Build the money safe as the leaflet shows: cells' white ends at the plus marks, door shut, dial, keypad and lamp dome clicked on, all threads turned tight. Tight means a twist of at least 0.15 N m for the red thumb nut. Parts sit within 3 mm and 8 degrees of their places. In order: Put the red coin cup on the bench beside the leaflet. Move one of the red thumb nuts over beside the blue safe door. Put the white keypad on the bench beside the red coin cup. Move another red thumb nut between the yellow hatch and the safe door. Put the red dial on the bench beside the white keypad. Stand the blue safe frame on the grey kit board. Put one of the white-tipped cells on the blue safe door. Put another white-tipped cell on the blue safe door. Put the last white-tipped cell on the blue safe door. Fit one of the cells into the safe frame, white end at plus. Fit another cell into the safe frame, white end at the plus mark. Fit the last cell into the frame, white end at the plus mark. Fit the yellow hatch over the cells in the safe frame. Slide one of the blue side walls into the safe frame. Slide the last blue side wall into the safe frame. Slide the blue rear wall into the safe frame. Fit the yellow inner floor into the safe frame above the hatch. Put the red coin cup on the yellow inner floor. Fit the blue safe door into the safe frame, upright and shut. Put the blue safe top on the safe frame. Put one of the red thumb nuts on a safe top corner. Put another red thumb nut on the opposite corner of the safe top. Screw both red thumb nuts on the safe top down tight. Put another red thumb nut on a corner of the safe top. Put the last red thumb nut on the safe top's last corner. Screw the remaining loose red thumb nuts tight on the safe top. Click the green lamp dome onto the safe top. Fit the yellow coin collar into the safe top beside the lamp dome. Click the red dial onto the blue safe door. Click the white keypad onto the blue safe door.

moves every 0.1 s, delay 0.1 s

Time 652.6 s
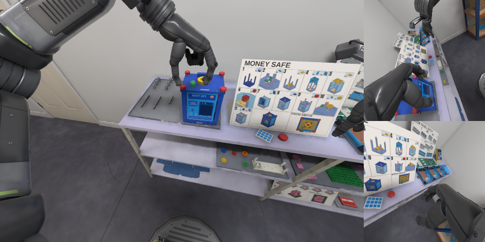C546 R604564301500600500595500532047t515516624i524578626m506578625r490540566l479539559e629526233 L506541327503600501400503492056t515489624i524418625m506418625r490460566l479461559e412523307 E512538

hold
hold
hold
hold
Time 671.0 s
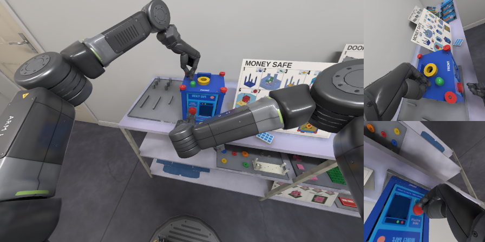C546 R509593343524502597474596505000t516552620i526550626m505543619r490542556l478542550e570534292 L507562373502600500406502467000t515449618i526452625m505461620r490456554l477457549e429533315 E512538

R533496463490520523500t497485504i502508502m499512505r500499504l500499504 Li502497501l501501503
R533496470490520522500t499487502i501511502m500510502r500500502l500500502 Lt495509502l501501502
R532497478490519521500t500496501i500507501m501503500r500500502l500500502 Li502497501r500500501
R533497484490519521500t501493500i498506499m501507500l500500502 Lt495509502
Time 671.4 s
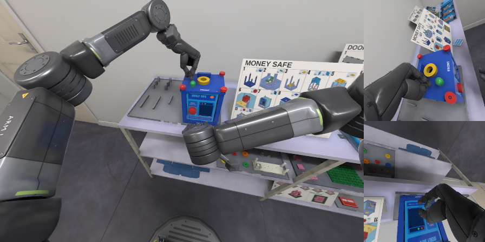C546 R521593329542523588449586503010t514534624i528559628m503559625r490541563l478540557e583535289 L507561373502600500406502467000t516450617i526452625m505462620r490458559l479459554e429533315 E512538

R536496486490520521500t501499500i499504499m501501500r500500502
R538496487490520522500t500495500i499508499m501505500l501499501 Li501497501
R540496489490520523500t500499500i499502499m501501500e548509466
R541496492490521523500t500494500i498506499m501506500 Lr500500501
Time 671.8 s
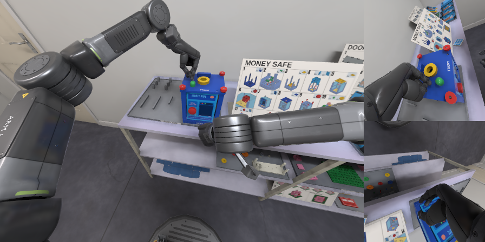C546 R535592323553548570428568508019t515530624i526564627m505564625r490540566l478540559e601539280 L507561373502600500406502467000t515452617i528449626m504457624r490458560l479460554e429533315 E512538

R541496495490521523500t500498500i499501499m501502500 Lt495505501i499501500
R542497497489521523500t501494501i499506499m501506501
R544497499489520523500t501498500i499502499m501502500 Lt496503501i498502499
R544497502490520523500t500493500i499507499m500507500
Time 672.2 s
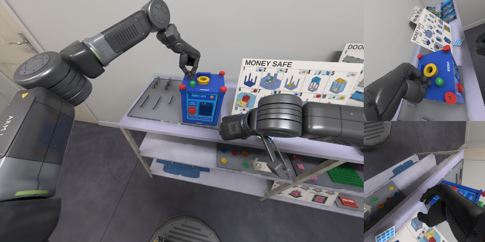C546 R550592320550573547414545523029t515525624i524568626m506569625r490540566l479539560e618543264 L507561373502600500406502467000t514455618i527449626m503453625r490458561l479460554e429533315 E512538

R543498504490520522500t500498500i500502500m500501500 Lt495503501i498501499m500499500
R541499506490519521500t500494500i500506500m500506500 Li499501500
R539501508491517520500t500497500i500503500m500502500e513508472 Lt495513503i499499501m500497501r500502505l500501505
R541505513491518520500t500492500i500508500m500508500e510508477 Lt495510502
